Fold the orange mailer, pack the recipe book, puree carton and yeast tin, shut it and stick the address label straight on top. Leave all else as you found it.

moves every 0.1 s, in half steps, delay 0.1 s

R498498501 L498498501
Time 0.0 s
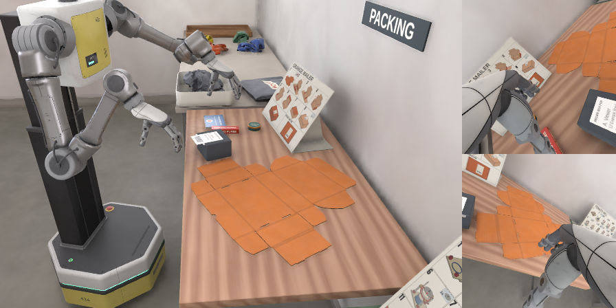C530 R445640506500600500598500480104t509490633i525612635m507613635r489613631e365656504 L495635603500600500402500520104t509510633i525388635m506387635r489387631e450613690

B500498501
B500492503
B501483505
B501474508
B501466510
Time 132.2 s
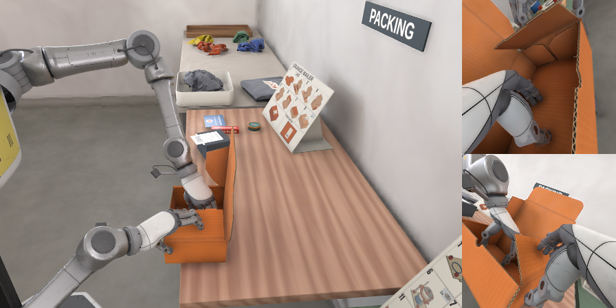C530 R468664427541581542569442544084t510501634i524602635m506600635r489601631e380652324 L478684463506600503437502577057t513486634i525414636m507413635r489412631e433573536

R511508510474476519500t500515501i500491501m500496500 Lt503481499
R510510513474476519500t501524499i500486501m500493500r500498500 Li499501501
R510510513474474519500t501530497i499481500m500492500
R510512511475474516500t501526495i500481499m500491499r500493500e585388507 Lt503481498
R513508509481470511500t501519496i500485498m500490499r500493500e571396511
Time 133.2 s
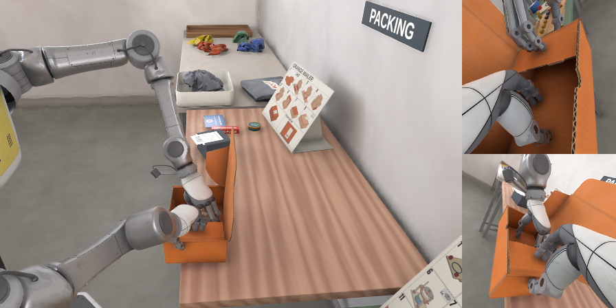C530 R472668429508596526540473588044t514521634i524581635m506583634r489589631e419600321 L478684463506600503437501578056t513486634i525413635m507413635r489412631e433573536

R516504510496466502500t499494500i500504500m500504502r500498500e581330610
R521500503496468500500t499496500i500503500m500504501r500501500e573336636
R521498497493468499500t500499500m500502501e553382627
R518502496491470495500i500502500r500502500e531436589
R514508498489474492500t500501500i500499500m500501500r500499500e517478550 Li500501500
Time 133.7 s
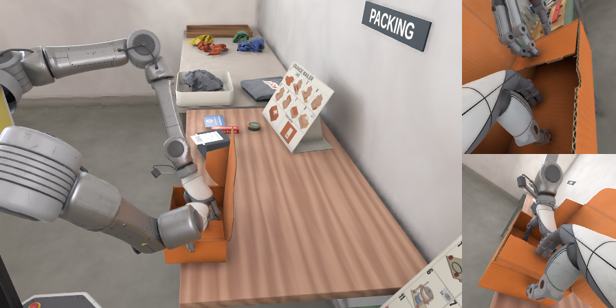C530 R476667430502597524513476596062t512512634i525589635m507591636r489590631e436564345 L478684464506600503437501577056t513485634i525413635m507413635r489412631e433572536

R518510500490480487500t501508500i500496500m500497500e509504520
R521510501488486484500t501518498i499491499m500494499r500496500e504510505
R518514500485492483500t502531494i499483498m500490498
R513520500483496482500t503531492i499480497m500488498r500495500 Li500501501
R508526503483500483500t501523494i499485498r500494500
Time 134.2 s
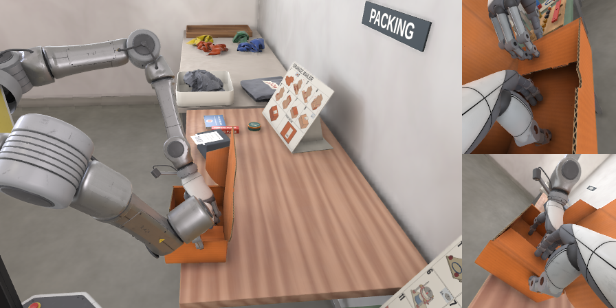C530 R481670429514598513496488599034t515530632i524578634m507582634r489586632e438562351 L478684463506600504436501577057t513486634i525413635m507413635r489412631e433572535

R510532506483502488500t501519495i499488498m500493499r500494500
R511540508485502492500t500512498i499493499m500497500r500493500 Li500501501
R511548510489500494500t500510498
R513556509t499508499i500496499
R513562509496500500500t500515497i499494499m500499500 Lt503482498
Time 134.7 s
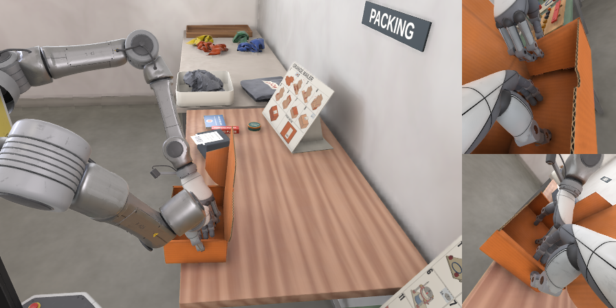C530 R482674428522598502497499600022t516534630i524570633m507575634r489577632e438564351 L478684463507600504437501577056t513485634i525413635m507413635r489412631e433573536

R511560508489502501500t501520495i499495499m500497499 Li500502501
R507550510485504501500t502527490i499491497m500495498
R504544509t503531488i499490497m500495498
R506544508495500503500t503532487
Rt503533487
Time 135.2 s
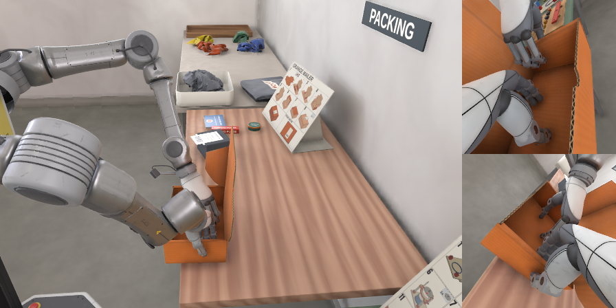C530 R483678428523597493500507600019t516533631i523567631m507570632r489577632e441566356 L478684464507600503437502578055t513484634i524412636m507413635r489412631e433573536

Rt503533487
Rt503532486i500490497 Lt503484499i501502500
Rt503532486
R507540506t502522493i500493499 Lt503485499i501503500
R504530505t500505499i500498500 Li501503500
R504520503t500499500i499500500m500501500r500501500
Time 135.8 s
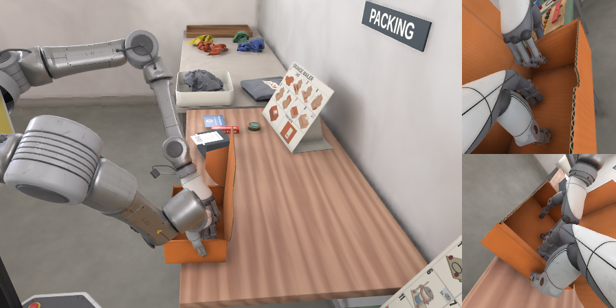C530 R483678428522597493500507600019t516533630i523567631m507570632r489577632e441565357 L478684463507600504437502577055t513484634i525413636m507413635r489412631e433573536

R505510502t500499500i500501500r500502500
R504506500501500502500t500501500r500501500
R504512498i500502501m500501500r500501500 Lt502485499
R504524498t500501500i500503501m500502500r500502500
R503532501 Lt502486499i500503500
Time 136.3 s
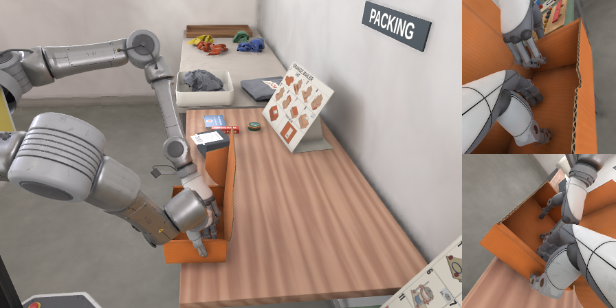C530 R483678428521597493499507600023t515530631i523567631m507571632r489578632e441565357 L478684464506600503436501577055t513485634i525413635m507413635r489412631e433572536

R502532499t499493504i502512505m500503504r500497500
Rm500501504r500494500
R501516497
Rt501510498i500496499m500499500r500496500 Li500503501
Rt503529491i499484496m500495498
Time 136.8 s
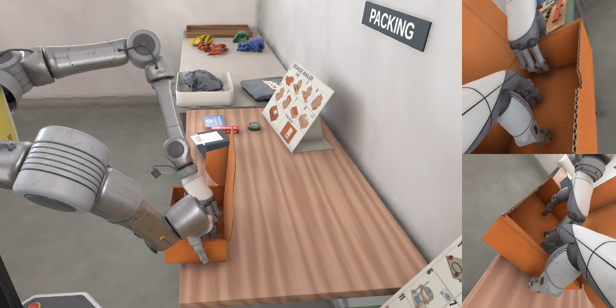C530 R483682428522597493499507600037t514523634i525579636m507573635r489574632e441569356 L478684463506600504436501577056t513485634i525413635m507413635r489412631e433572535

Rt505542483i498476493m500490496r500498500
Rt504537483i498478493m499489496 Lt502486499
Rt504538483i498478493m499487496r500498500
Rt504537483i498478493m499487496r500497500
R500506500t504537482i497478492m500487496r500496500
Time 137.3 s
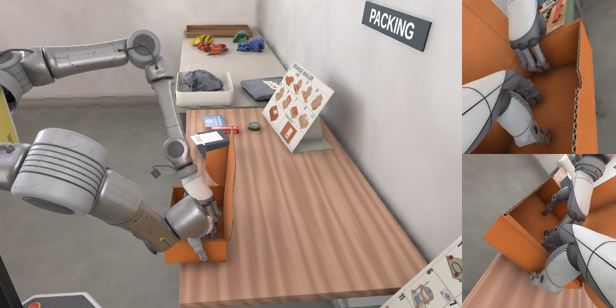C530 R483682427522597493499507600018t516535632i525569634m506569633r489571632e441569355 L478684463506600503436501577056t513486634i525414635m507413635r489412631e433572536

R500504500t504536482i497481493m500490497 Li500501501
R499504503t503535483i498483494m500491498r500496500
R498502505t503533484i499486495r500496500 Lt503484499
Rt502533484i498485494m500492498r500496500 Li501500501
Rt502533483i497484493m499491497 Li501499500
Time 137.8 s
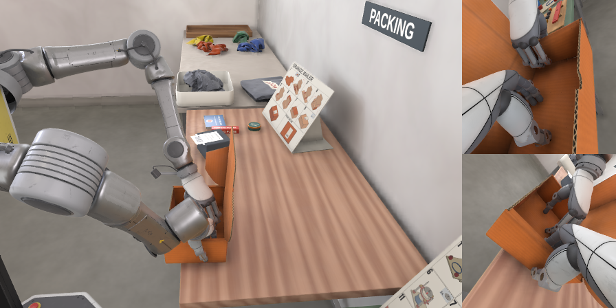C530 R484682426522597493499507600004t518543631i525562633m506563633r489565632e441569355 L478684463506600503436502577056t513486634i525415636m507413635r489412631e433572536

Rt502533483
Rt502533482
R503502501500500500500t502533482m500491496
Rt501533482
Rt502535482i499481492m500488495r500493497 Li501499501
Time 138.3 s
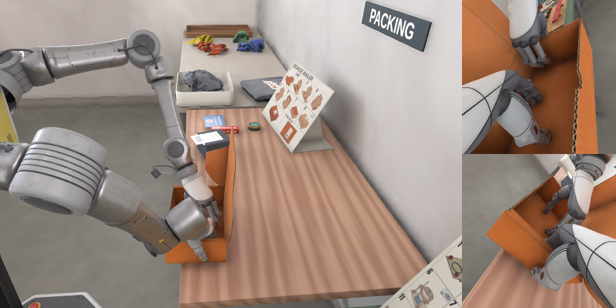C530 R484682426522597493499507600004t518543631i523562633m506563633r489564632e441568355 L478684463506600503436501577056t513486634i525414635m507413635r489412631e433572536

Rt501534482r500492497
R503502501500500500500t501534482r500493497
Rt501535481i496482492r500494498
Rt501535481 Li500500501
Rt501535481
Rt500530485i497484493m500490496r500495498
